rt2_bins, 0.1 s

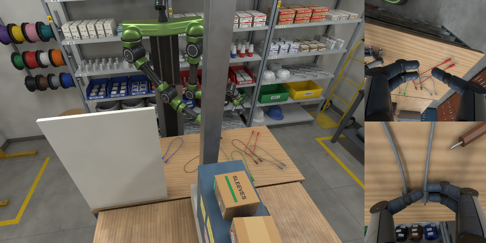R 418 301 -1, -11 -2 -99, 6 -100 1, 5, tips 0 -11 127, 12 10 129, -12 11 130. L 303 521 152, 23 4 -97, -17 99 0, 21, tips 0 20 129, 12 -19 131, -12 -19 131. Base. Camera 1505 -45 1113, -78 8 -63, 13 99 -3

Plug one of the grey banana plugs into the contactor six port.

0 128 128 130 128 128 128 255 128 128 128 128 128 128 128 128 128 128 128 128 128 128 128 212 128 128 128 128 128 128 128 128 128 128 128 128
